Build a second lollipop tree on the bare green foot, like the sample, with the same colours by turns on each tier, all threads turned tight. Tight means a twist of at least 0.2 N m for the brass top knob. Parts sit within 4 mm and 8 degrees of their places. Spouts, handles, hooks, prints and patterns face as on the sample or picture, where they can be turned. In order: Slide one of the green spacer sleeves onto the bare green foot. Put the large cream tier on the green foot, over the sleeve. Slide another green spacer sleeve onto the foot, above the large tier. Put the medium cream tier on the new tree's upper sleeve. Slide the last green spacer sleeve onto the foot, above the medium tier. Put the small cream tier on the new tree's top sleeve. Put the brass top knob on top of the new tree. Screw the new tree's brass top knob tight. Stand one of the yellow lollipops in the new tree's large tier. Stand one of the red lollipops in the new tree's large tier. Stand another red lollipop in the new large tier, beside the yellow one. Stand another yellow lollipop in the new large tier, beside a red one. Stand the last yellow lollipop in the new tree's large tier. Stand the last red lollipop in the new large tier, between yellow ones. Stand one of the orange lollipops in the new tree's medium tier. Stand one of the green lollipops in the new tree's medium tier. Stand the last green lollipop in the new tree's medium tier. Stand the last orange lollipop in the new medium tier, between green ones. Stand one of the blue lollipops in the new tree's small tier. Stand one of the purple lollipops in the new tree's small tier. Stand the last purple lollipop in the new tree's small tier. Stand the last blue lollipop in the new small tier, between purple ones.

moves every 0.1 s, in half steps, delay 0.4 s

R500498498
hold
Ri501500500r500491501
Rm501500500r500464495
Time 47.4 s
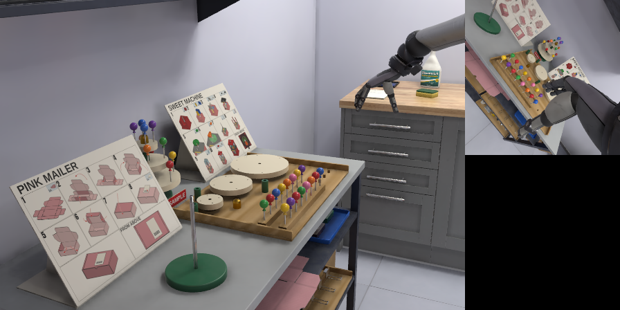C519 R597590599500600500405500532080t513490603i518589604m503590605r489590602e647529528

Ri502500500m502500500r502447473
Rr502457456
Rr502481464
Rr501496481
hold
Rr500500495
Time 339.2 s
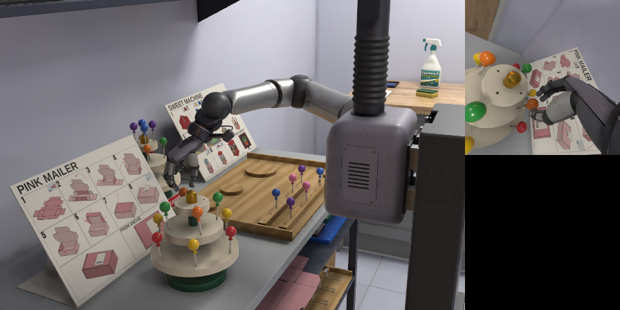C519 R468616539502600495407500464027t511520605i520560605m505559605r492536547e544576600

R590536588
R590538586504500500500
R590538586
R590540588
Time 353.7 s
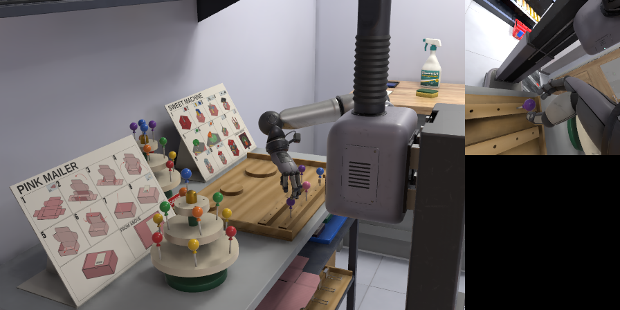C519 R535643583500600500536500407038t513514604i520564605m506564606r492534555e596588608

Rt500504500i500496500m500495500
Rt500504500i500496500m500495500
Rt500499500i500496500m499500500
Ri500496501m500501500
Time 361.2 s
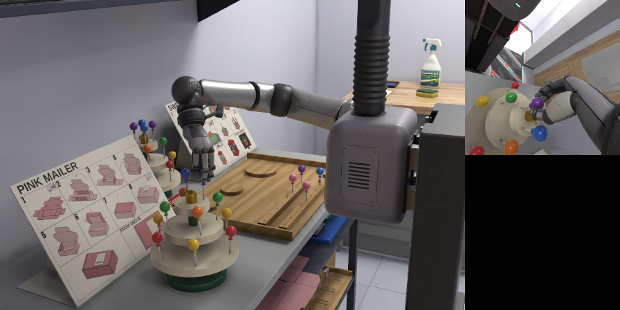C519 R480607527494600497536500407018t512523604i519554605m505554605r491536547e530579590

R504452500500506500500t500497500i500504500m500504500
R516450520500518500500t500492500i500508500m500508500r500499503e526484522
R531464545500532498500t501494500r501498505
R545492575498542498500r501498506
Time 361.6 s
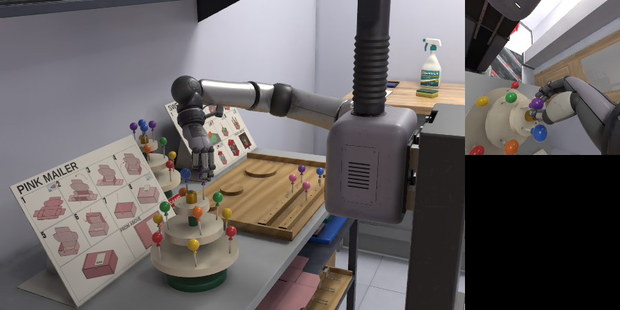C519 R480606527494600498536500407021t512521605i520555605m505555605r491536547e530579590

R558516595498548498500m501502500r500499505
R564532605498548498500r500500504e629524574
R566536607500548498500e637526562
R566536607500548498500e637526546
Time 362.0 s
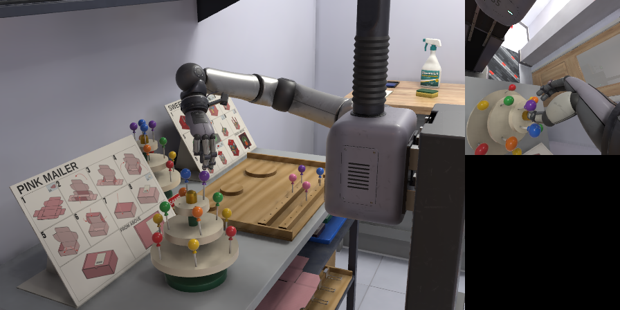C519 R482599530494600498526500404034t512515605i520563605m505563605r491535549e534576593

R566536605500548498500e641520531
R566536607500548498500e640516517
R566536607500548498500e638516505
R566534607500548498500
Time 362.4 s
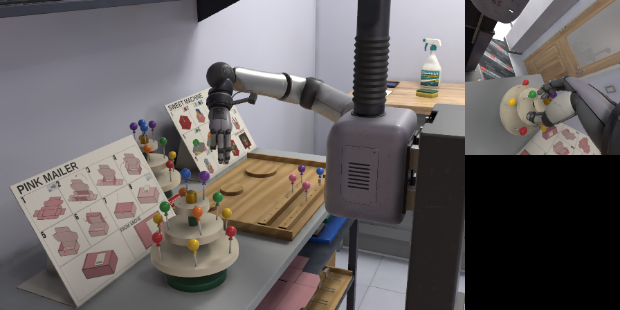C519 R492602547495600498500498400037t513514605i520564605m505564605r492534555e556579606

R564534607500550498500
R564536607500550498500
R564536609500548498500
R566536609500548496500
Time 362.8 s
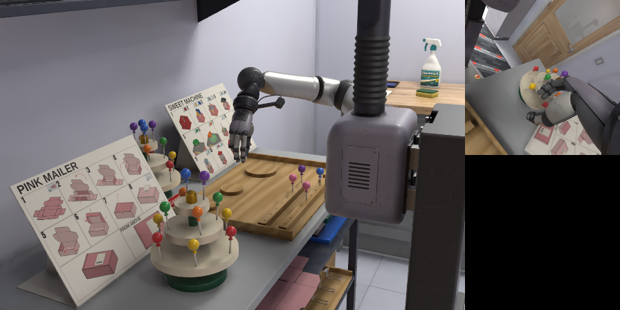C519 R505610569495600499467498406037t513514605i520564605m506565605r492534555e582583611

R564536609500548496500
R564536607500548498500
R564536607500548498500
R564534609500548498500
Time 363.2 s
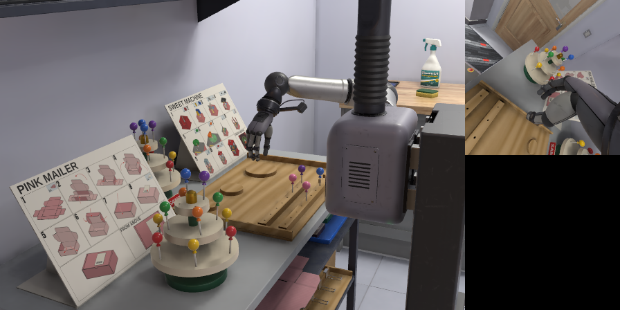C519 R517617589496600500439498421037t513514605i520564605m506565605r492534555e603584606

R564536609500548498500
R564536609500548498500
R564536609500548498500e522492482
R562536607500548498500
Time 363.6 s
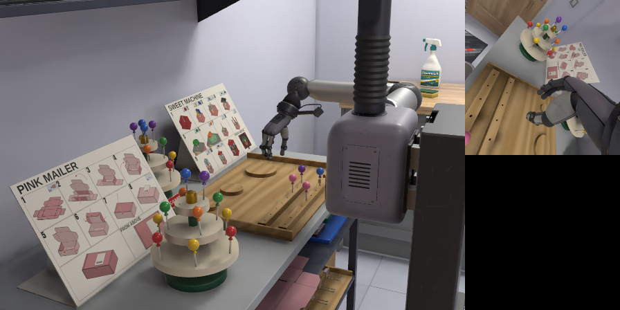C519 R529623609497600500418498442037t513514605i520564605m506565605r492534555e617584600

R560534603500548498500
R550536585500540498500
R537538561500530498500
R521544536502516498500
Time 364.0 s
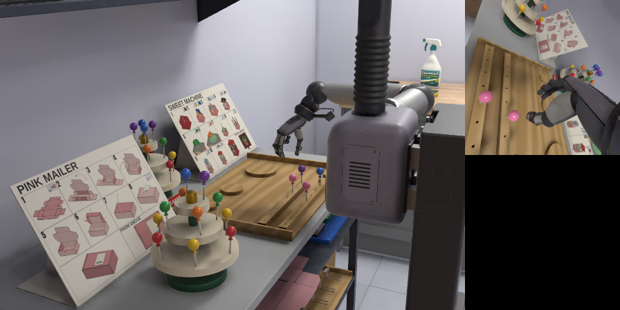C519 R541630629498600500405499470037t513514605i520564605m506565605r492534555e623584596

R508546516
R502532504
R498514500
hold
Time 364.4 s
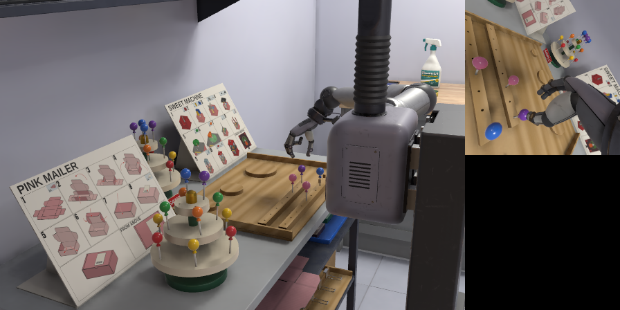C519 R551637645499600499400499495037t513514605i520564605m506565605r492534555e623583595

hold
hold
hold
hold
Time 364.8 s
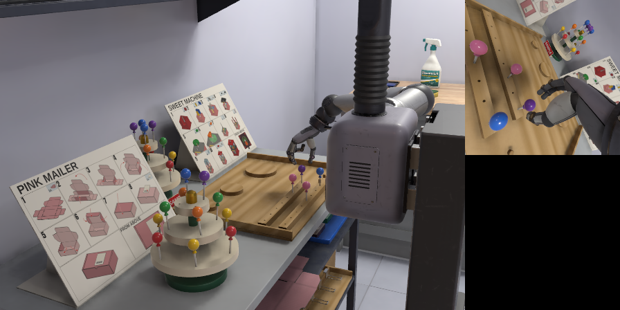C519 R552643648500600500400500498037t513514605i520564605m506565605r492534555e622584596

R496498498
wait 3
R500520498t500505500i500497500m500496500
R500540498i500496500m500495500
R500536498t500505500i500496500m500495500
R498518498500502500500t500505500i500496500m500495500
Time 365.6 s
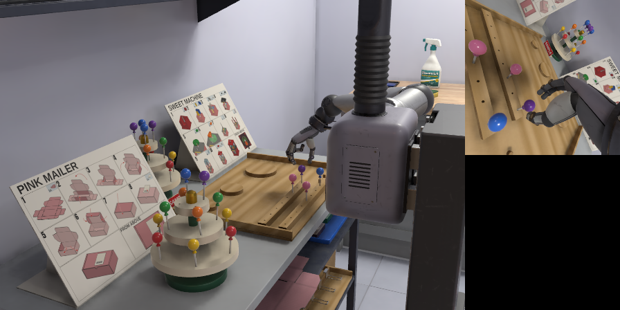C519 R552643648500600500400500498037t513514605i520564605m506565605r492534555e622584596

Rt500504500i500496500m500495500
Rt500505500i500496500m500495500
Rt500505500i500496500m500495500
Rt500499500i500496501m499500500
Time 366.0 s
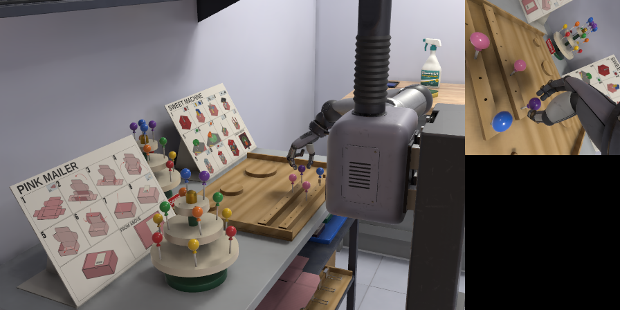C519 R552648648500600500400500498029t513519605i520561605m506560605r492534555e621584597

Rt500504499i500499500m500498499
R500496500t501512497i499497499m500495498r500500499
R498474498t502519494i499494498m500492497r500500497
R498448498t501515495i499494498
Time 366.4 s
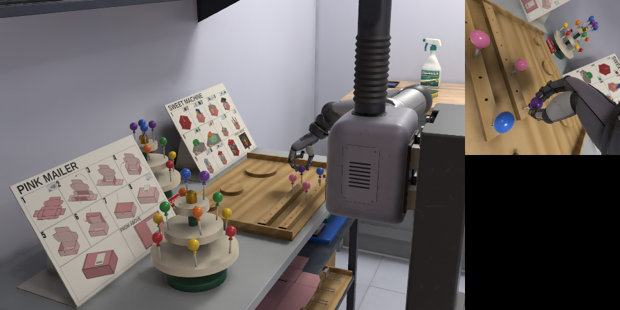C519 R552649648500600500400500499021t513522605i520556605m506555606r492534555e621584597

R498426498t501514496i499493498m499492497
R500412498r500500498
R500396498r500500498
R498384494500502500500
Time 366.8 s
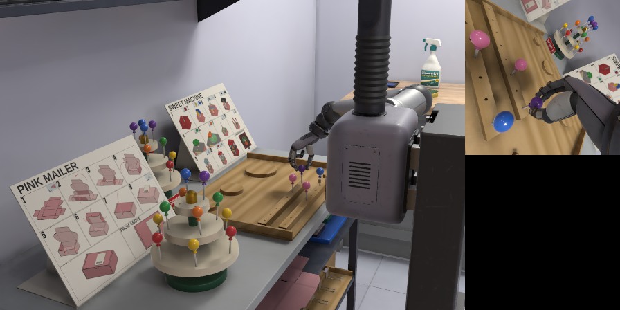C519 R552648648500600500400500499019t513524604i520556605m506555605r492534554e621584597

R488378482r500500498
R475382462500504500500
R457406435500504500500
R442432411500506500500r500501498e506488494
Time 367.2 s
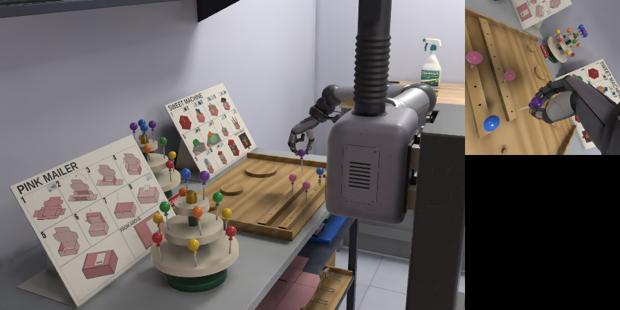C519 R552633648500600500400500499018t513524604i520556605m505555605r492534551e623583595

R434454395t501516495i499492498m500491497
R430466387498504500500t501518494i499491497m500490496
R428470387498504500500t501519493i499490497r500501499
R428472387
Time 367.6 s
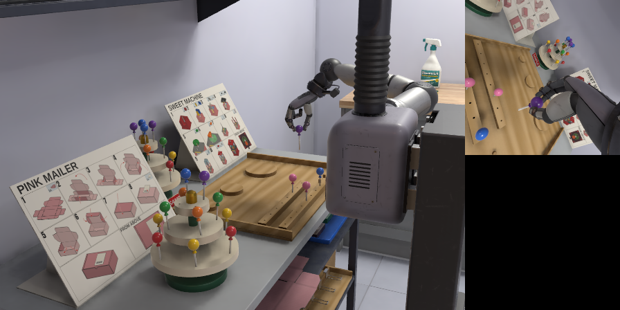C519 R548612642500600501400500501018t513524604i520556605m505555605r492534549e624582594

R428472387500504500500
R428472387t501519494r500501499
R426472387500504502500
R428470387498504502500
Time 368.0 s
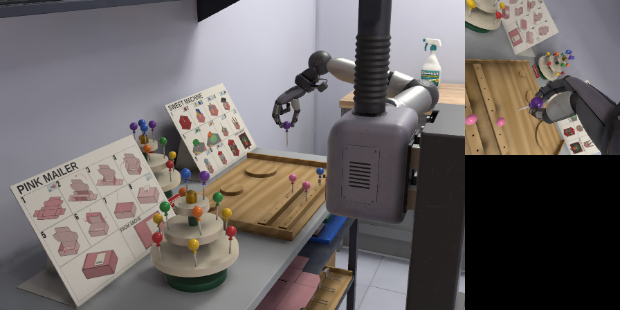C519 R536605623500600500400500504018t513524604i520555605m505554605r492535548e624581595

R428470387498504500500
R428472387498504500500
R428472387
R428472387500504500500
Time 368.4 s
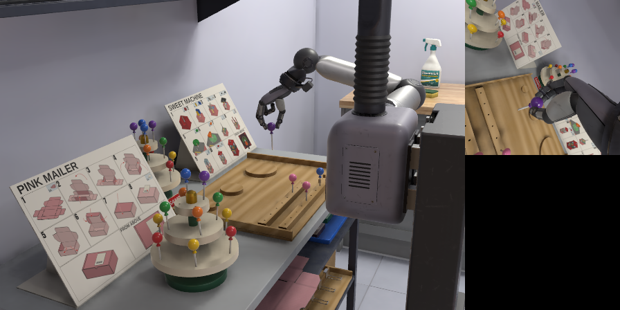C519 R523600603500600501400500506018t513524604i520555605m505554605r492536547e616581600

R428470387500504500500
R428470387500504500500
R428470385e350468483
R430472385500504500500e353468469
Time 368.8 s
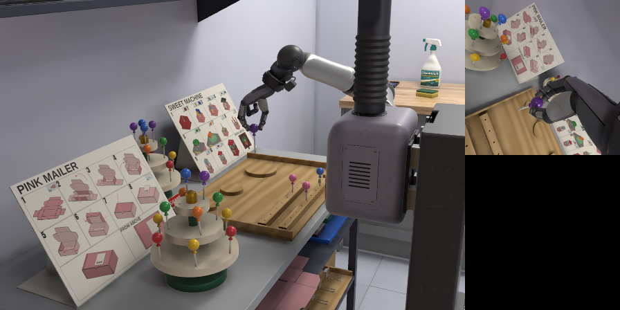C519 R510595583500600500400500508018t513524604i520555605m505554605r492536546e596581609

R430472385e361462453
R430472385500504502500e371460440
R430470385500504502500e383458430
R430472385e393458420
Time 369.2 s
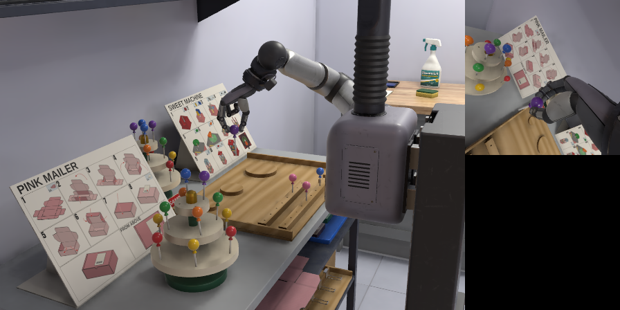C519 R497590563500600500401500510018t513524604i520555605m505554605r492536546e569576609

R432474387500504500500e404460412
R434484393500504500500e418466411
R446518411e437490429
R461550435e455514455
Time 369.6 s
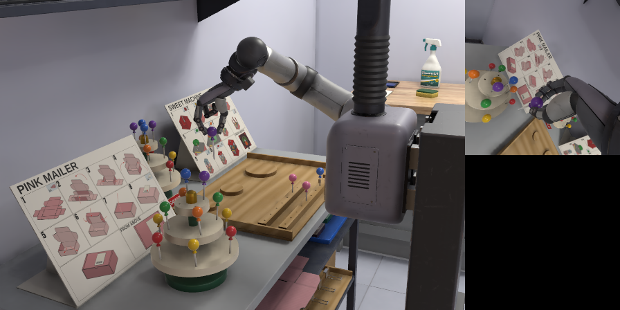C519 R486585545500600500401500513018t513524604i520555605m505554605r492536546e544569599

R479566464
R492560484
R500538496
hold
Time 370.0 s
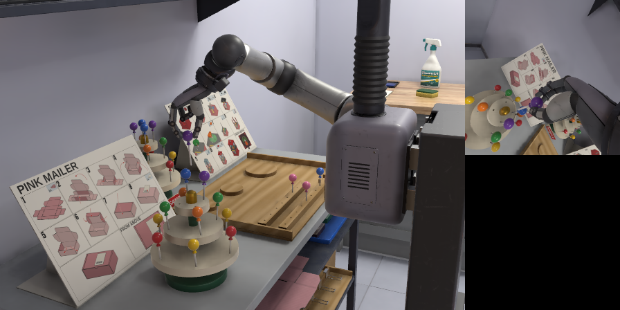C519 R472582524501600500401501515018t513524604i520555605m505554605r492536546e528563584

R502504498500500502500
R502500498
hold
R500500500
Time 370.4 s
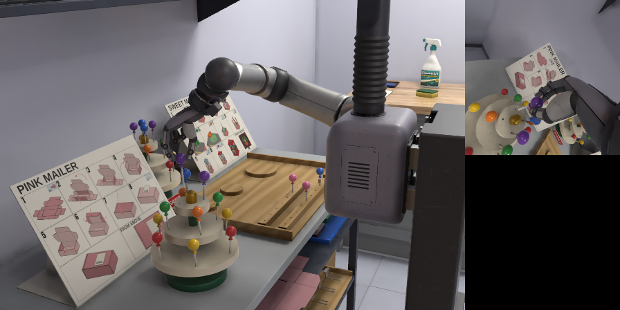C519 R469593519500600500401500515018t513524604i520555605m505554605r492536546e525567582

R490514504500500496500
R480528510498500494500
R478538510
R484538508e498524506
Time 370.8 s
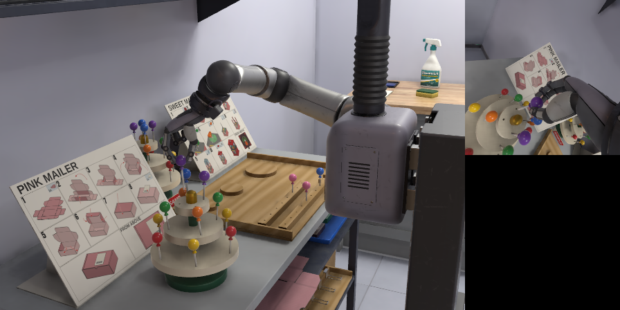C519 R469594519500600500401500515018t513524604i520555605m505554605r492536546e525567582

R490530504e498520504
R496520502e498516502
R498510500
hold
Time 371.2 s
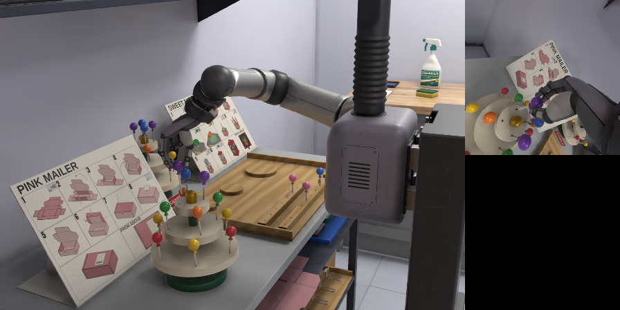C519 R467598521502600499401502515018t513524604i520555605m505554605r492536546e525569582

hold
hold
hold
hold
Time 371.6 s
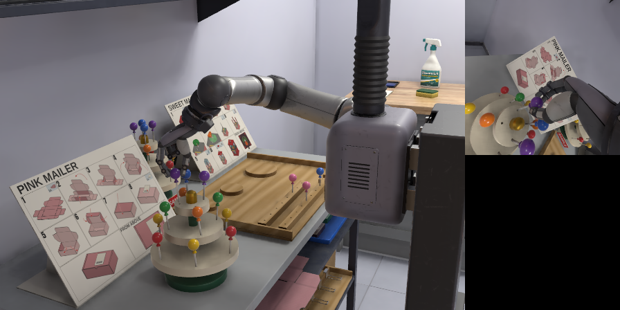C519 R465602521502600499401502515018t513524604i520555605m505554605r492536546e525573583

R502498498
R504498498
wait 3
R500502498
R500504498
R500508498
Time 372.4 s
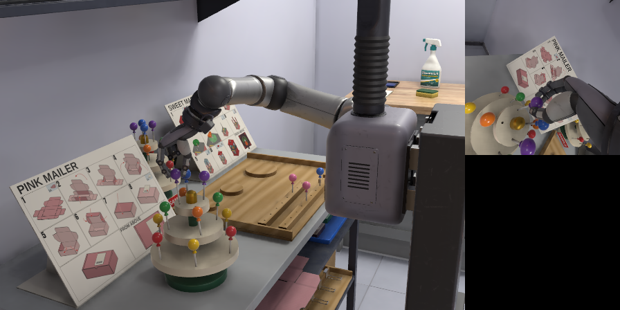C519 R465602521502600499401502515018t513524604i520555605m505554605r492536546e525573583

R500510500
hold
hold
Ri498489497
hold
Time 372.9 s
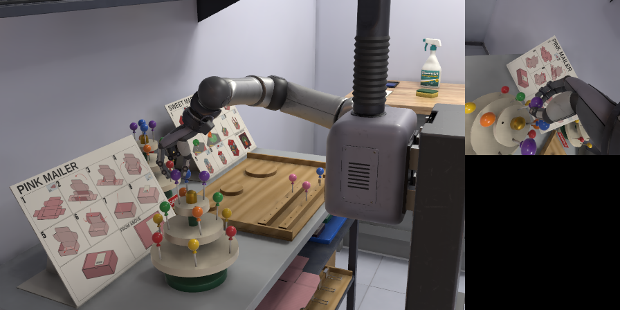C519 R465603521502600499401502515018t513524604i520555605m505554605r492536546e525573583

hold
hold
R502508498
R502514498
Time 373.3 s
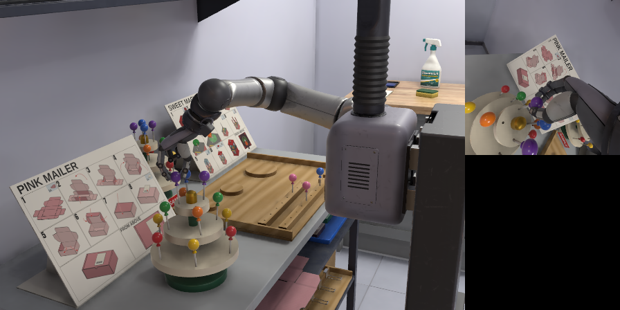C519 R465604522502600499401502515018t513524604i520555605m505554605r492536546e525573584

R502516498
R500510498
hold
hold
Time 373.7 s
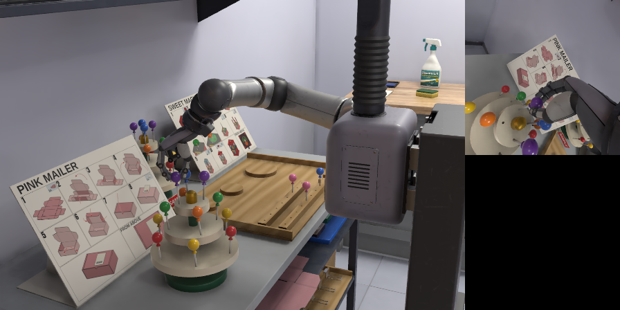C519 R465604522502600499401502515018t512524604i519555605m505554605r492536546e525573584

hold
hold
Rt501513496i499493498m500494498
R502500498t500503500i500498500m500499500
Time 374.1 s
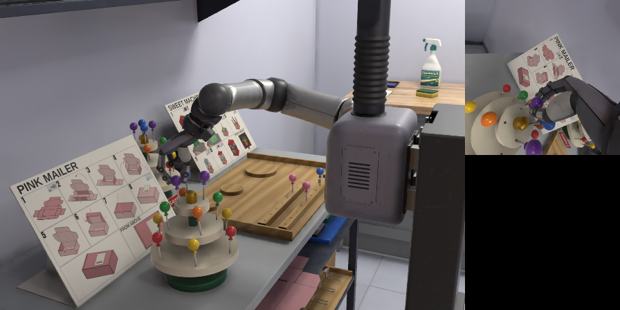C519 R465606522502600499401502515018t512524604i519555605m505554605r492536546e525574584

R502498498t500499500i500501500m500501500
R502494498t500498500i500503500m500502500
R500474498t500497500i500504500m500504500
R502452502t500495500i500505500m500505500r500500501e500480494
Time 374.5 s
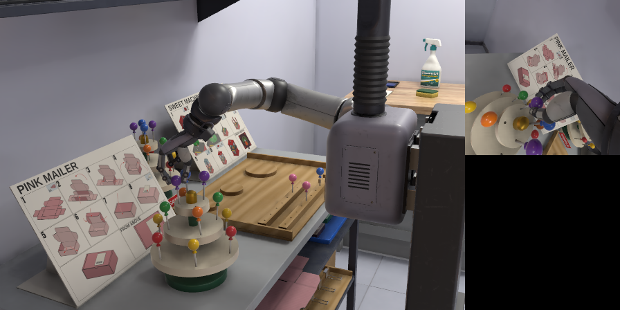C519 R465606522502600499401502515018t512524604i519555605m505554605r492536546e525574584

R505448528t500492500i500506500m500508500r500499504e514486514
R509462560t500494500i500505500r500497505e533494535
R514488594r500498506e555512561
R516510616e569524571
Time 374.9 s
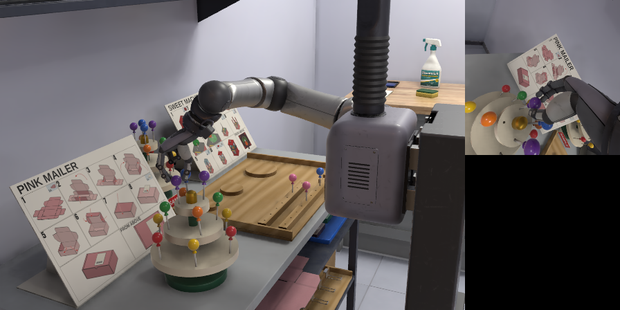C519 R465604522502600499401502515025t512521605i520559605m505558605r492536546e525573584

R518522626r500500504e579534573
R518526626e585532566
R520528624m501500500e585530556
R524528624502500502500e591528550
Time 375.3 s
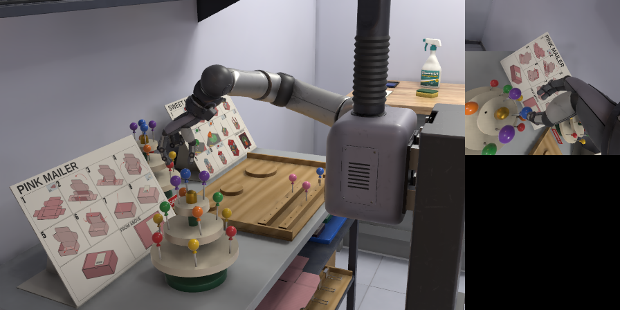C519 R467599533502600499401502515037t512514605i520564605m505564605r492534552e530572589

R532530621e593526542
R540530619e601526538
R552530613
R562530609
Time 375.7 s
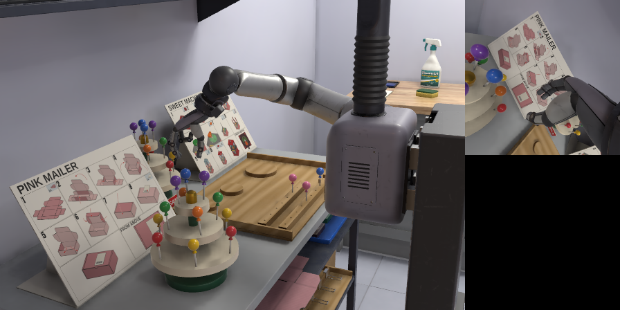C519 R470603557502600499401502515038t512514605i520564605m505565605r492534555e545578601

R574532601
R582532595
R590532586
R597532580
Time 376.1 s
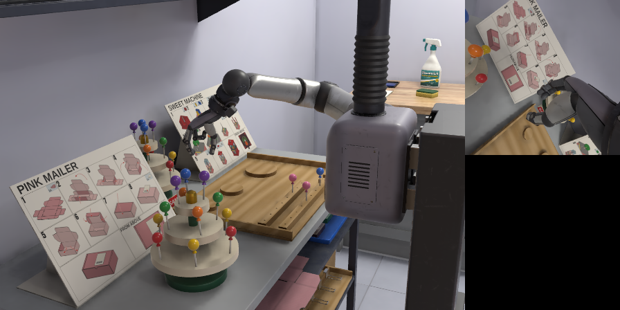C519 R478609579501600499401501515038t512514605i520564605m506565605r492534555e563582609

R603530572
R607530566
R609530562
R609530562500502500500
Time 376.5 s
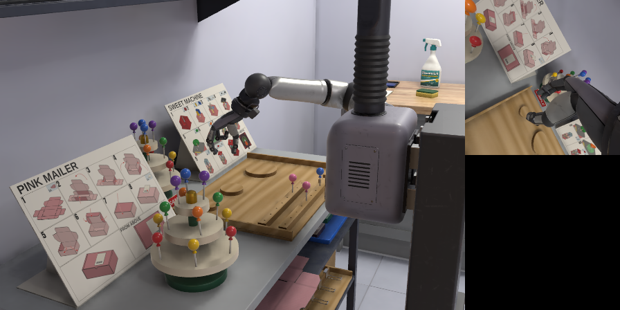C519 R493615596501600499401501515038t512514605i520564605m506565605r492534555e585584610

R609530564e597490444
R609530564e587484442
R609530564502500500500e575486443
R609530564
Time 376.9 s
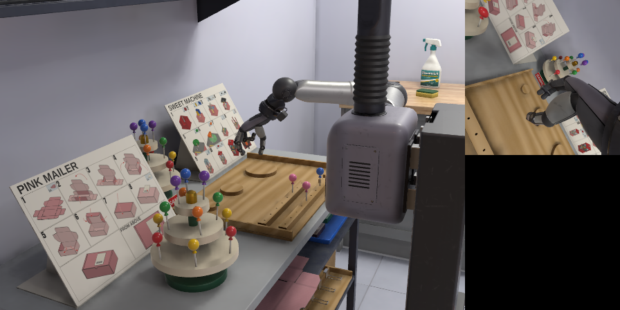C519 R513621609501600500401501515038t512514605i520564605m506565605r492534555e607584605

R609530564
R609530564
R607530564
R605532562
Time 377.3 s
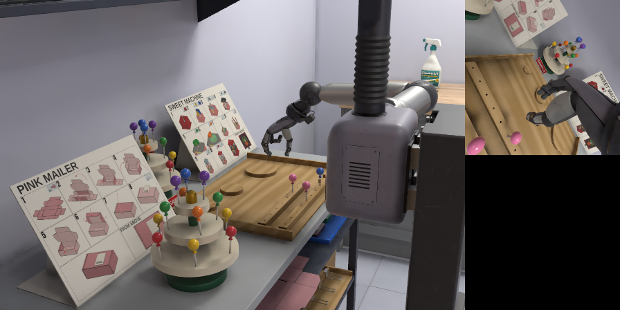C519 R533627621500600500401500516038t512514605i520564605m506565605r492534555e624582595

R591536554
R573540543
R547546527
R522546514
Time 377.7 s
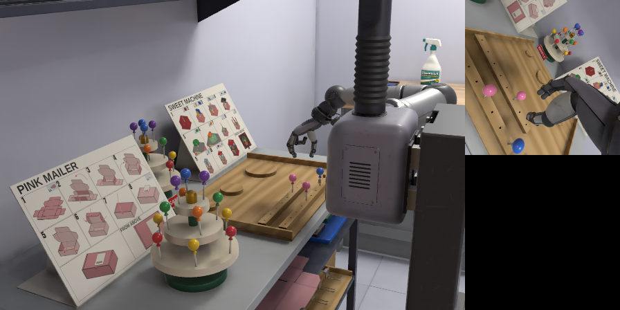C519 R553632633500600500401500516038t512514605i520564605m506565605r492534555e633582586

R506532504500500500500
R498514500
hold
hold
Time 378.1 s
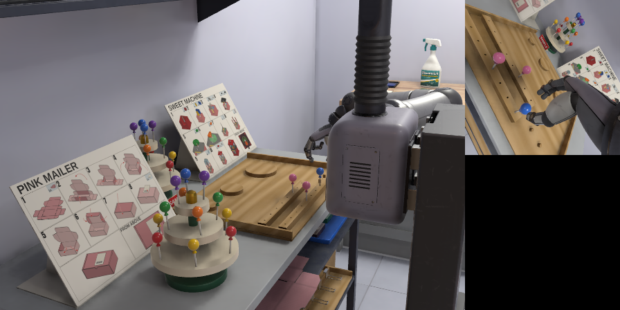C519 R565640640500600500401500516038t512514605i520564605m506565605r492534555e635584583

hold
hold
R496498498
R494498500
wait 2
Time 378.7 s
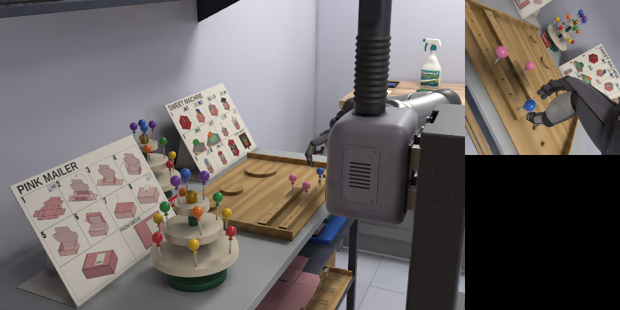C519 R566643640500600500401500516038t512514605i520564605m506565605r492534555e635585583

R498500498
hold
hold
R500520498t500506500i500495500m500495500
R502540498
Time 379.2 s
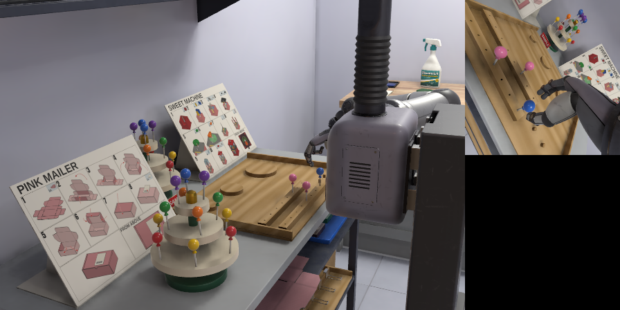C519 R565643641500600500401500516038t512514605i520564605m506565605r492534555e635585584

R500536498t500506500i500495500m500495500
R500518500t500505500i500495500m500495500
R498504498t500505500i500495500m500495500
Rt500505500i500494500m500495500
Rt500503500i500496500m500494500
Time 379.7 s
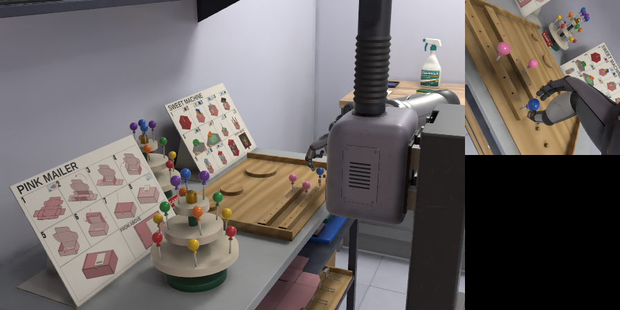C519 R566648640500600500401500516029t512518605i520560605m506560605r492534555e634585584

Rt501504499m500498499
Rt501513496i499495498m499496498r500500498
R498496500t502520493i499492497m499493496
R498474500t502522492i499490496m499491496r500500497
